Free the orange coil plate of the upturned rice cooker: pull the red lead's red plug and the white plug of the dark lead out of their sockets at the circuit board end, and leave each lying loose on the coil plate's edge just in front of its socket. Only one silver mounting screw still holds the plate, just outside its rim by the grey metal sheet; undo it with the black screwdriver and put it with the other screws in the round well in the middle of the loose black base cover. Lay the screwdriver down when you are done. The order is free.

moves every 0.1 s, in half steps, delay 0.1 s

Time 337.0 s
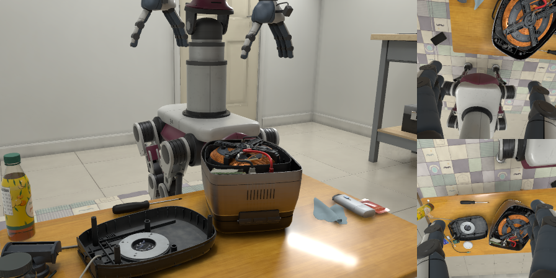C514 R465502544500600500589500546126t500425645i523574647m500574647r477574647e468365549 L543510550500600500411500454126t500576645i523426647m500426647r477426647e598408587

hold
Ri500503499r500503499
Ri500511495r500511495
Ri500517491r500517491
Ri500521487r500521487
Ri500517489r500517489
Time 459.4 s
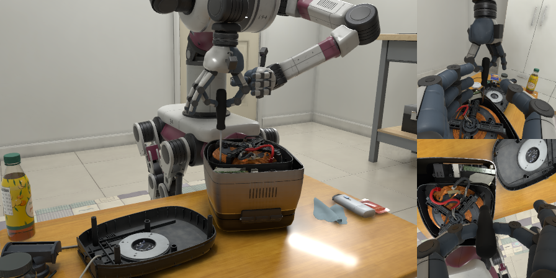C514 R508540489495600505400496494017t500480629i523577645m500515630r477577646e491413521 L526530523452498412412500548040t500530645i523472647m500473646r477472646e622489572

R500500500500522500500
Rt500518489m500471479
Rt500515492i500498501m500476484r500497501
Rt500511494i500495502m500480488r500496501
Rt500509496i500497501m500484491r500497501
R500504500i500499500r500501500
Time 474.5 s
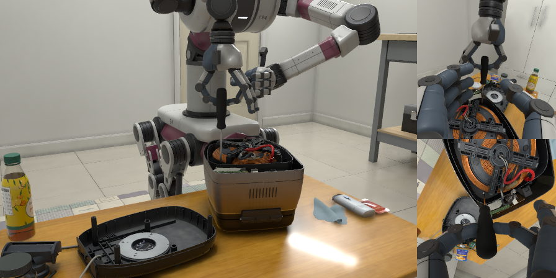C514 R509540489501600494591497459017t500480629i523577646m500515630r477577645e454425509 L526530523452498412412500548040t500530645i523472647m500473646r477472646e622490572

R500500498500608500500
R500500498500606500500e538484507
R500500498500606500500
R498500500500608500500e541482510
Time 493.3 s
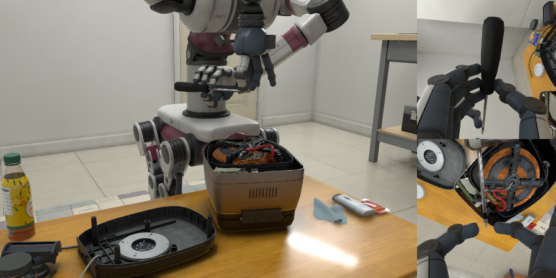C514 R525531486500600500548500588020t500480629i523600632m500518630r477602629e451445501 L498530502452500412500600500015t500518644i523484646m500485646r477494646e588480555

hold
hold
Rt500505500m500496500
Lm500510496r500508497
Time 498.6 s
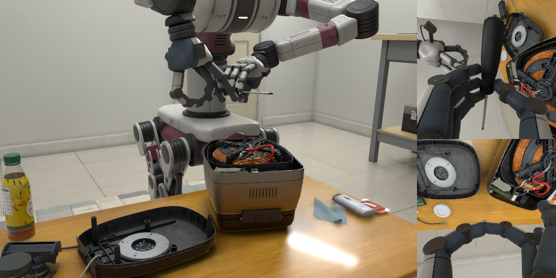C514 R490538464525597495581482555000t500491629i523581643m500504631r477583643e416457513 L522534518454543422524590535015t500518644i523484646m500485645r477494646e622480570

R423566472500520490500 L583512549540502474500e538388517
R434576474500516492500t500502499i500501500m500494496 L583512549540504474500e528382519
R443584478499512494500 L583512549540504474500e514378522
R454590482 L583516549540502474500e502380522
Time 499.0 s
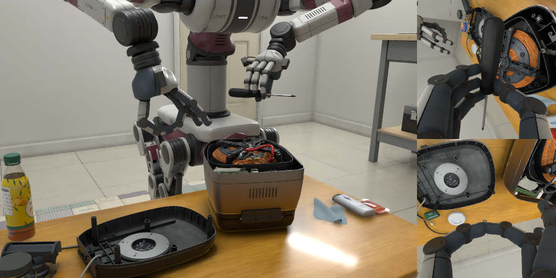C514 R476554459530595492586476545000t500491629i523582643m500504631r477583643e411464517 L539537529462570439540572557015t500518644i523484646m500485645r477494646e629457575

R460594483 L581522548539502472500e483386516
R464598485 L578538544539502472500
R464598485 L575552540538502474500
R469590486 L568566536536502477500
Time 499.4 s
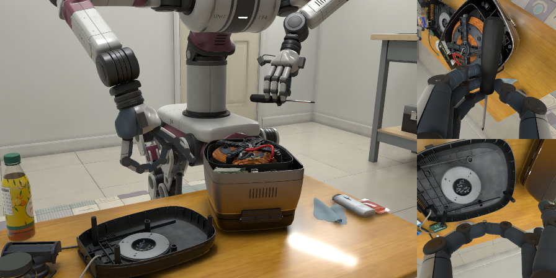C514 R468575455531595492586476545000t500491629i523582643m500504631r477583643e416472513 L555545540475589462552545572015t500518644i523484646m500485645r477494646e625438577

R471580489 L559578531532502477500
R478560492 L548590525528502478500e436512453
R486538492 L536596519525502483500e441538450
R493518497 L528600517522502486500e441552450
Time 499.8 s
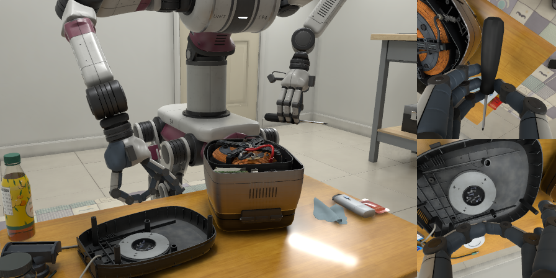C514 R463588453530595492586476545000t500491629i523582643m500504631r477583643e420480511 L566564546488598482558522579015t500518644i523484646m500485645r477494646e613439568

R498508498 L525600515520502486500e438560453
L523594514518502486500e441560460
L521584512516500487500e443558466
L516564509513500491500e453544477
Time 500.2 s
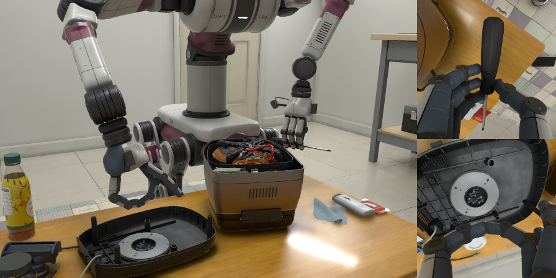C514 R463589453530595491586476545000t500491629i523582643m500504631r477583643e421480511 L571584549497600496560505580015t500518644i523484646m500485645r477494646e601452559

L511540506509500494500e469530486
L507518503
L501508504
hold
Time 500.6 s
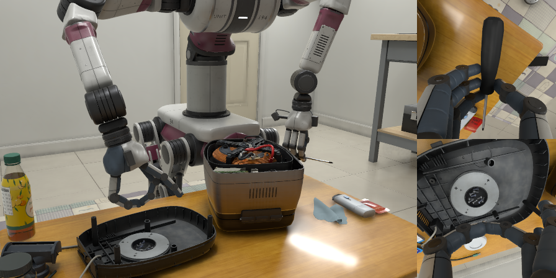C514 R463589453530595492586476545000t500491629i523582643m500504631r477583643e421480511 L572590550499600500560501580015t500518644i523484646m500485645r477494646e597456557

hold
hold
R502510500 L502508500
R502522500 L502522500
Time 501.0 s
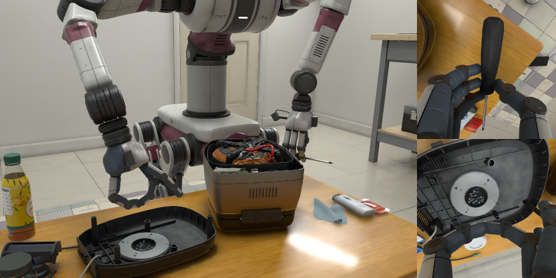C514 R463589453530595491586476545000t500491629i523582643m500504631r477583643e420480511 L572590550499600500560501580015t500518644i523484646m500485645r477494646e597456557

R504544497 L500542500502500500500
R506560497 L500558500t500483493i500512495r500507497
R506564497 L500562500500502498500
R506556497 L502556500
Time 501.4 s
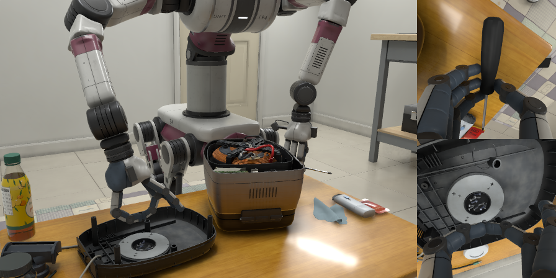C514 R464601452530595492586476545000t500491629i523582643m500504631r477583643e427489510 L572602550500600501560500580015t500518644i523484646m500485645r477494646e596468556

R504542499 L500542500
R502530500 L500528500
R500522500 L500522500
R500520500 L500520500
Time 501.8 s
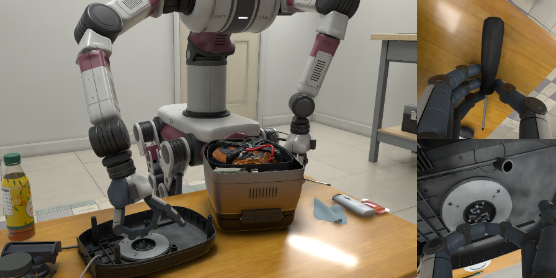C514 R465608452530595492586476545000t500491629i523582643m500504631r477583643e431496510 L573609550500600500561500579015t500518644i523484646m500485645r477494646e595474556

R500518500 L500518500e500520502
R500516502 L500514498e500516502
R500510500 L500508500e500510502
Le500504500
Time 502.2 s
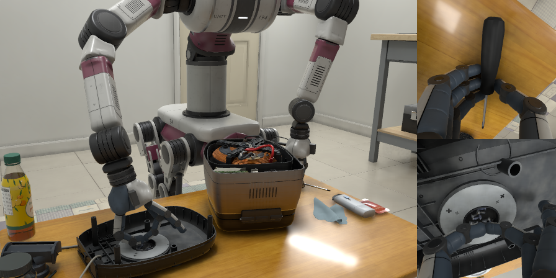C514 R465611452530595492586476545000t500491629i523582643m500504631r477583643e433499510 L572612550500600500561500579015t500518644i523484646m500486645r477494646e595477557

hold
hold
hold
hold
L500500500
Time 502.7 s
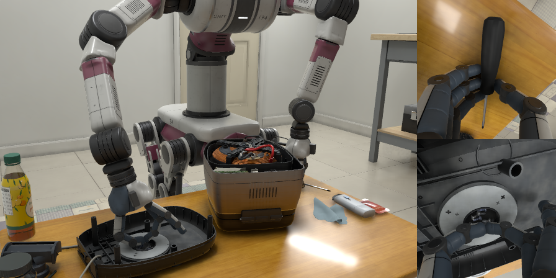C514 R465611452530595492586476545000t500491629i523582643m500504631r477583643e433499510 L573612550500600500561500579015t500518644i523484646m500486645r477494646e595477556

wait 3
L500500500
hold
hold
Rt500501500m500494495
Lt500484494i500511496
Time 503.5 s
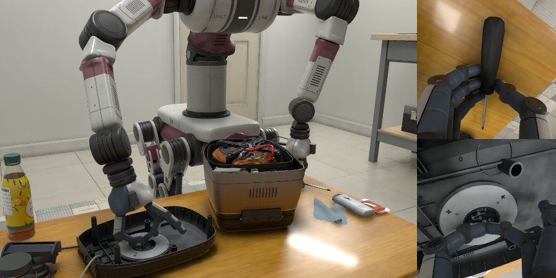C514 R465611452530595491586476545000t500491629i523582643m500504631r477583643e433499510 L573612550500600500561500579015t500518644i523484646m500486645r477494646e595477556

Rt500499500m500498498 Lt500492497i500505498m500505498r500504498
Rt500498500m500502500 Lt500501500i500499500m500499500r500499500
Rt500497500m500504500 Lt500502500i500498500m500498500r500498500
Rt500495500m500505500 Lt500503500i500498500m500497500r500497500
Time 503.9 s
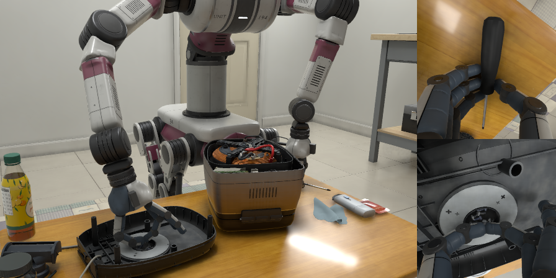C514 R465611452530595491586476545000t500490629i523582643m500505630r477583643e433499510 L573611550500600500561500579017t500519644i523483646m500484646r477493647e595477556

Rt500490500i500509495m500512500r500509495 Lt500503500i500497500m500496500r500496500
Rt500493500i500513492r500513492 Lt500509500i500492500m500491500r500487500
Rt500496500i500513491m500507500r500515490 Lt500511501i500490500m500490501r500481500
Ri500512491r500511491 Lt500510501m500491501
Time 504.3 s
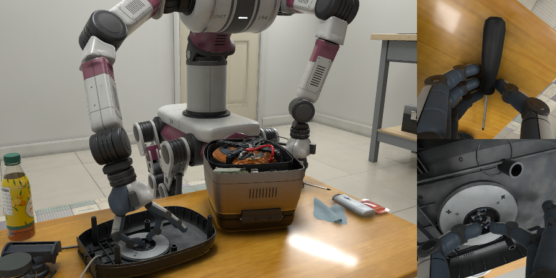C514 R465611452530595491586476545015t500482629i523591638m500515630r477592638e433499510 L573612550500600500561500579029t500525644i523478646m500478646r477485646e595477556

Rr500508494
Ri500506495r500505496 Lt500501500r500495500
Rt500501500m500499500 Lt500499500
hold
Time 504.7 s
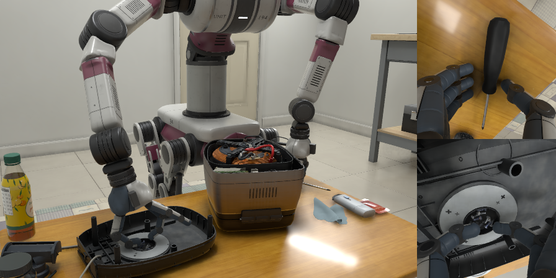C514 R465611452530595491586476545016t500482629i523601630m500516630r477602629e433499510 L573612550500600500561500579042t500532645i523471646m500472646r477472646e595477556

hold
R500490500r500501499 L500492500
R500480500 L498480502
R498472498 L498466502
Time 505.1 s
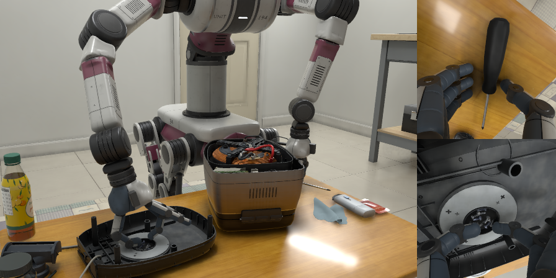C514 R465610452530595491586476545015t500483629i523602629m500515630r477601630e432497510 L573610550500600500561500579042t500531645i523471646m500472647r477471646e595475556

R498466498t500496500m500505500r500502498 L498456500
R500454498t500487502m500513501 L500438500
R500442500m500512500 L500418500e500418500
R500426500 L500400500e497400505
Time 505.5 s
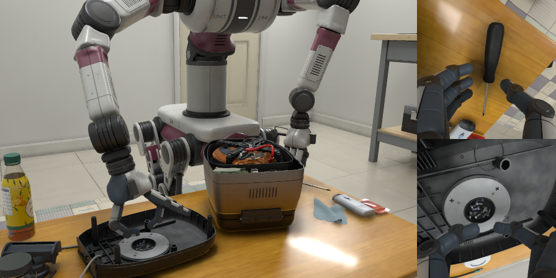C514 R464603452530595491586477545022t500479629i523602629m500520631r477601631e429491510 L572601550500600500561500579042t500531645i523471646m500472647r477471646e596467556

R500414500502500500500t500495500 L500394502e496394513
R500406500t500498499 L500400500e519408523
R500404500 L500412500e523424526
R500416500 L500438502e514446520
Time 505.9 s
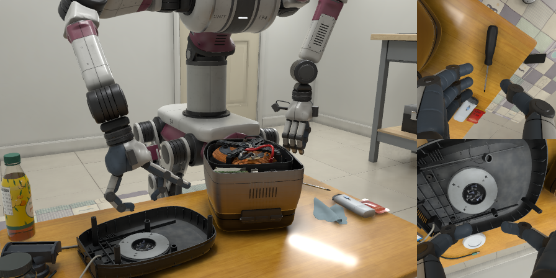C514 R464583452530595491586476545040t500470629i523602629m500528630r477601631e419475511 L572577550500600500561500579042t500531645i523471646m500471647r477471646e598443560

R500430500 L500462500
R502452500 L500482500
R502470500
R500486500
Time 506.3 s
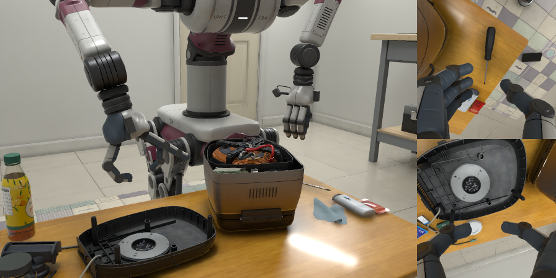C514 R465570452530595492586476545040t500470629i523602629m500528630r477601631e415470514 L572570550500600500561500579042t500531645i523471646m500471647r477471646e599438562

hold
hold
hold
hold
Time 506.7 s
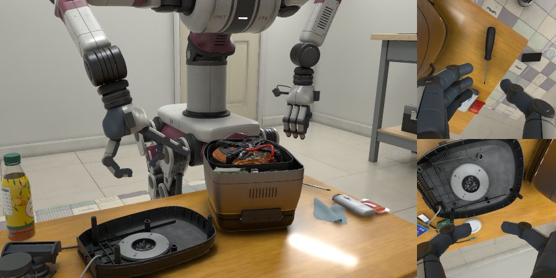C514 R464569452530595492586476544040t500470629i523602629m500528630r477601631e414469514 L572570550500600500561500579042t500531645i523471646m500471647r477471646e599438562

hold
hold
hold
hold
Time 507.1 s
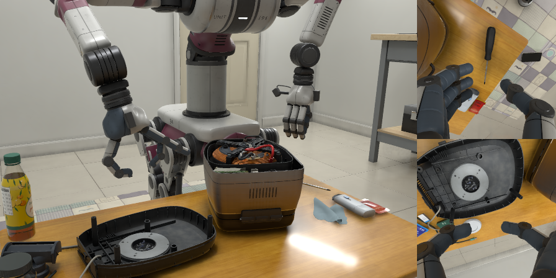C514 R465569452530595492586476544040t500470629i523602629m500528630r477601631e414469514 L572570550500600500561500579042t500531645i523471646m500471647r477471646e599438562

hold
hold
hold
hold
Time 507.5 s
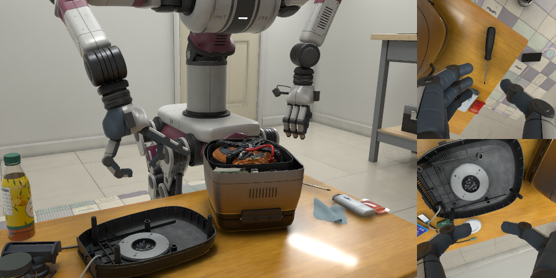C514 R465569452530595492586476544040t500470629i523602629m500528630r477601631e414469514 L572570550500600500561500579042t500531645i523471646m500471647r477471646e599438562

done
